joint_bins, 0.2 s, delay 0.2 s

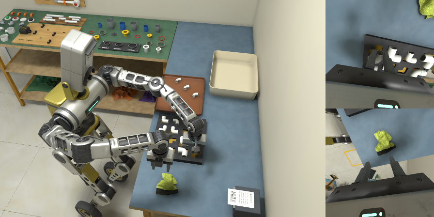R joints 118 17 -119 69 -58 82 -62, 533 -109 184, 0 0 -100, 97 26 0, 55. L joints 95 6 -110 38 -72 83 -45, 605 112 73, 0 0 -100, -97 -26 0, 21. Torso joints 360. Base. Camera 855 -704 1292, -31 61 -73, 90 44 -2

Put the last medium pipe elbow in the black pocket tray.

128 128 128 128 128 128 128 127 125 127 128 127 127 126 128 0 128 128 128 128
